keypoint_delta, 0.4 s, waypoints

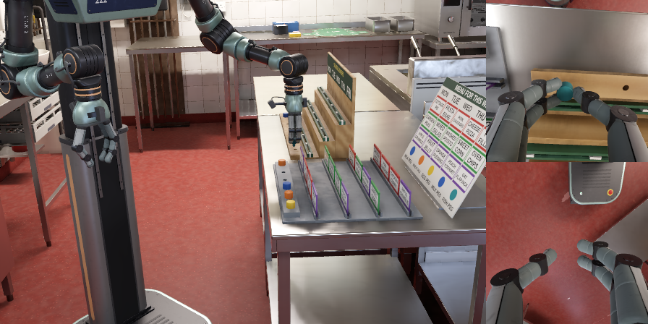R -367 425 1210, 0 100 0, 65 0 76, 26, tips 0 -22 146, 12 21 147, -12 21 147. L 146 536 1663, 0 100 0, -1 0 100, 12, tips 0 15 145, 12 -15 146, -12 -14 146. Base. Camera 594, -1 35 94, 100 4 0

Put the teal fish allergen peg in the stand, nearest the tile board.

R500500500502500503497500496t500499501i500500500m500500500 L504503500501501489501501514t500491496i500508497m500507497 B500500500
